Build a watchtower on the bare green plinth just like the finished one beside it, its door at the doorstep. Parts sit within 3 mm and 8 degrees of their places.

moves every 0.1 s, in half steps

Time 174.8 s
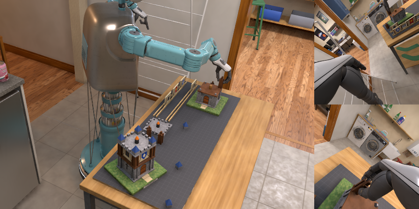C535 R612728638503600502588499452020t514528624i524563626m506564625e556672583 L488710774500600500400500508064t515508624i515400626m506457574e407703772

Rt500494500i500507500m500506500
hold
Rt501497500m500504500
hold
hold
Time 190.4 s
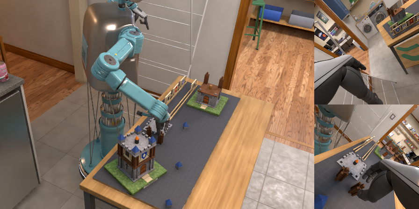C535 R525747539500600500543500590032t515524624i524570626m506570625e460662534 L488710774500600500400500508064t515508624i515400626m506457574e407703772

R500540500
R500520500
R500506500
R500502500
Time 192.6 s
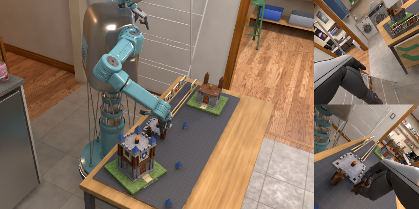C535 R529747545500600500543500590016t515530624i524561626m507562625e463662533 L488710773500600500400500507064t515508624i515400626m506457574e407703772

R558460593
R562464599
R562468599
R560468598500502500500
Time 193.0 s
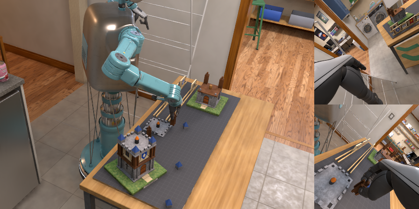C535 R542739565500600500543500590016t515530624i524561626m507562625e473658531 L488710774500600500400500507064t515508624i515400626m506457574e407703772

R560468598
R560470598
R562470599
R562470599
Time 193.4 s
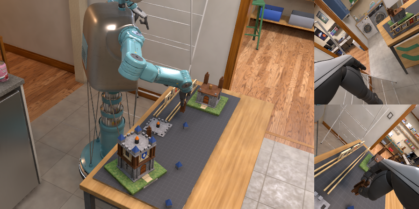C535 R555733586499600500544500590016t515530624i524561626m507562625e490657530 L488710774500600500400500508064t515508624i515400626m506457574e407703772

R560470598
R560470598
R562470599
R564468600
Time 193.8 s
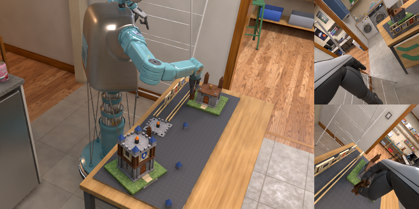C535 R568726607499600500544500590016t515530624i524561626m507561625e511664534 L488710774500600500400500508064t515508624i515400626m506457574e407703772

R562470599
R552480588
R542492570e567514546
R526498543
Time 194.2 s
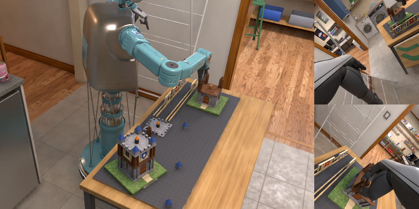C535 R580722625499600500544500590016t515530624i524561626m507562625e529670545 L488710774500600500400500508064t515508624i515400626m506457574e407703772

R514502522
hold
hold
hold
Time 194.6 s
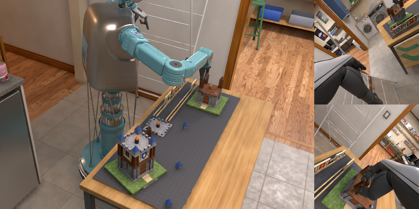C535 R582722628500600500544500590016t515530624i524561626m507562625e532671547 L488710774500600500400500508064t515508624i515400626m506457574e407703772

hold
R498502499504502502500
R498504499506504505500
R498506499
R500508500
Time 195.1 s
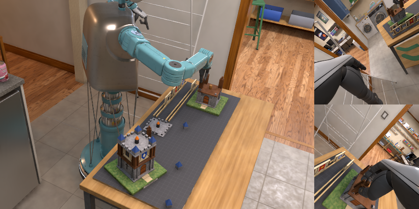C535 R581723628498600503546498589016t515530624i524561626m507562625e531671546 L488710774500600500400500508064t515508624i515400626m506457574e407703772

R500510500
R500512500
R500510500
R500510500
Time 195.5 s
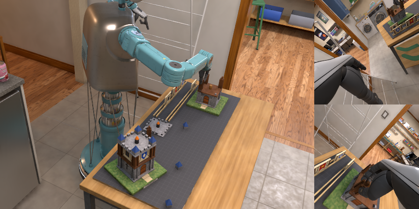C535 R581725628497600503546498589016t515530624i524561626m507562625e531671546 L488710774500600500400500508064t515508624i515400626m506457574e407703772

R500510500
R500510500
R500506500
hold
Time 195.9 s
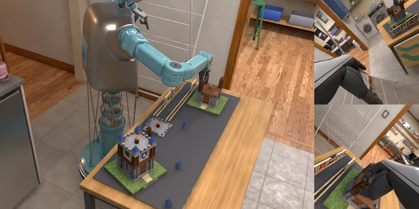C535 R581727628498600503546498589017t515529624i524561626m507562625e531672547 L488710774500600500400500508064t515508624i515400626m506457574e407703772

hold
Rt501506499i499496499m500498500
Rt500499500i500499500m500499500
Ri500501500m500501500
Rt500499500i500502500m500502500
Rt500499500i500503500m500503500
R500502500t500498500i500503500m500503500
Rt500493500i500508500m500506500
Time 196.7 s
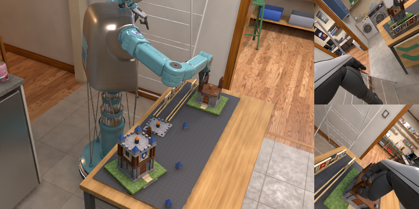C535 R581727628497600503546499589022t515528624i524564626m507565625e531672547 L488710774500600500400500508064t515508624i515400626m506457574e407703772

Rt500495500i500507499
Rt500497500m500504500
hold
hold
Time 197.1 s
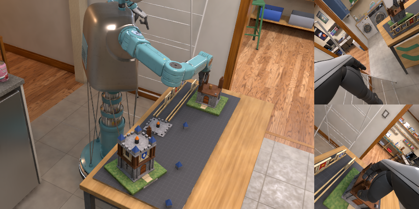C535 R581727628497600503546499589033t515523624i524571625m507570625e531672547 L488710774500600500400500508064t515508624i515400626m506457574e407703772

hold
R500494500498500499500
R498486499495500497500
R494464495495498496500
R488436488i500499500
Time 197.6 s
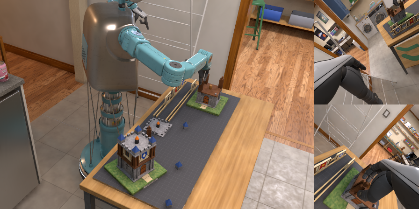C535 R581724628499600501545500589033t515523624i524571625m507570625e531671546 L488710774500600500400500508064t515508624i515400626m506457574e407703772

R471436467498494499500
R449466439499488502500
R430498417500484500500
R420522406500482500500
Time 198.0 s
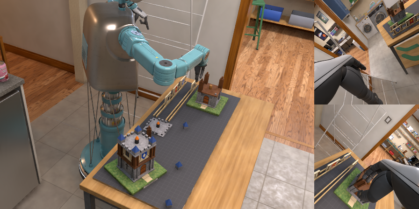C535 R571716616500600500539500592032t515523624i524570625m507570625e518666538 L488710774500600500400500508064t515508624i515400626m506457574e407703772

R416532404499480502500
R416536404499480502500e386472465
R416536404500480500500
R416536404502480501500
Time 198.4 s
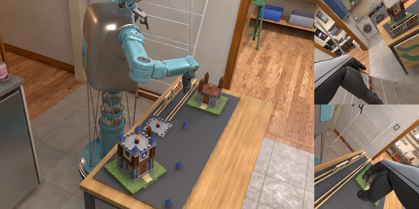C535 R553723596500600500525500597032t515523624i524570625m507570625e494659530 L488710774500600500400500508064t515508624i515400626m506457574e407703772

R417536402499480502500
R419534403499480502500
R419534403499480502500
R417536402499480502500e422498510
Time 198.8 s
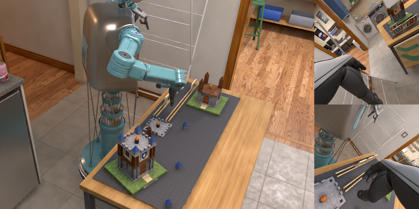C535 R535730576500600501512499599032t515523624i524570625m507570625e474655531 L488710774500600500400500508064t515508624i515400626m506457574e407703772

R416536400497480501500e430502514
R416536400498480499500
R420534406497480501500
R430530417499482502500
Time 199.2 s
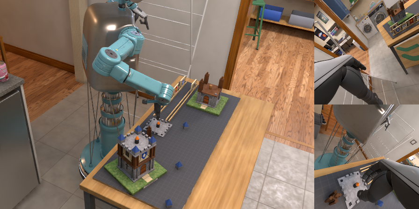C535 R517737556500600501498499600032t515523624i524570625m507570625e460656534 L488710774500600500400500508064t515508624i515400626m506457574e407703772

R451522440499486502500
R474512466
R490506484497496501500
hold
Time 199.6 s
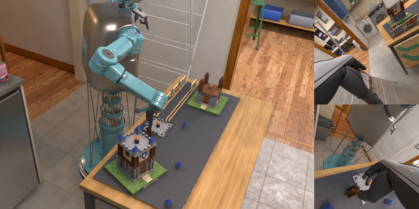C535 R510740547500600501491499600032t515523624i524570625m507570625e458656535 L488710774500600500400500508064t515508624i515400626m506457574e407703772

hold
R500500500
hold
R500506500
R500520500
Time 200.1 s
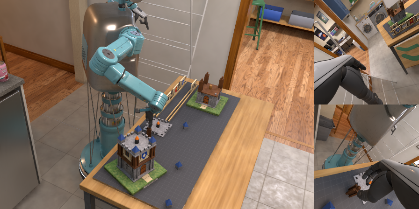C535 R510741547500600500491500600032t515523624i524570625m507570625e458656535 L488710774500600500400500508064t515508624i515400626m506457574e407703772

R500536500498502499500
R501550498
R500548500
R500530500
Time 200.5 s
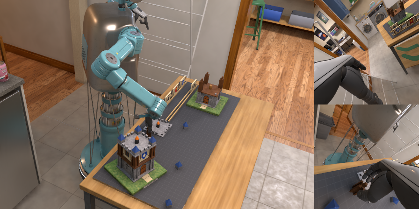C535 R510750547500600500492500600032t515523624i524570625m507570625e461660534 L488710774500600500400500508064t515508624i515400626m506457574e407703772

R500514500
hold
hold
hold
Rt501505500i500496500m500495500
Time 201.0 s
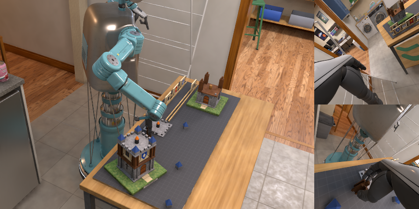C535 R510752547500600499492501600032t515523624i524570625m507570625e461661533 L488710774500600500400500508064t515508624i515400626m506457574e407703772

hold
Rt500505500i500496500m500495500
Rt500504500i500496500m500495500
Rt500504500i500496500m500495500
